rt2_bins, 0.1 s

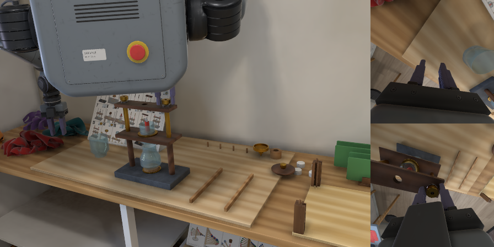R 271 -78 310, 1 0 -100, -5 -100 0, 37. L 500 400 143, -1 0 -100, 2 -100 0, 35. Base. Camera -848 -170 611, 94 3 -33, 1 -100 -7

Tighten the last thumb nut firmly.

0 128 128 128 128 128 129 203 128 128 128 128 128 128 159 128 128 128
